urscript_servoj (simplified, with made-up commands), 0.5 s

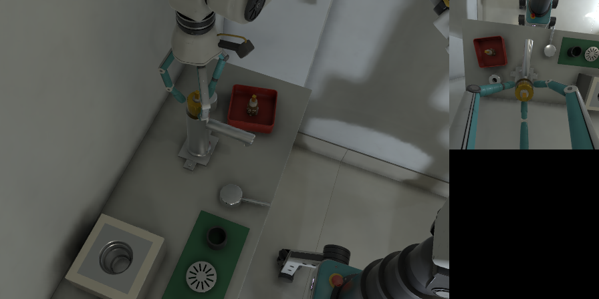R joints 112 38 -94 111 106 -92 10, 549 -106 177, 0 0 -100, 45 89 0, 48, tips 0 -30 199, 26 15 200, -26 16 199. Torso joints 312. Base. Camera 369 355 840, 13 -49 -86, -95 -31 4
servoj([1.9567, 0.6611, -1.6385, 1.9406, 1.8459, -1.6022, 0.1691])
rq_move(185)
set_thumb([0.000, -0.030, 0.199])
set_index([0.026, 0.015, 0.200])
set_middle([-0.026, 0.016, 0.199])
set_torso([0.312])
set_base([0.000, 0.000, 0.0000])

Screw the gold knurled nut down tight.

servoj([1.8756, 0.6642, -1.5416, 1.9453, 1.8017, -1.6684, -1.1691])
set_middle([-0.027, 0.015, 0.200])
set_base([0.000, 0.000, -0.0001])
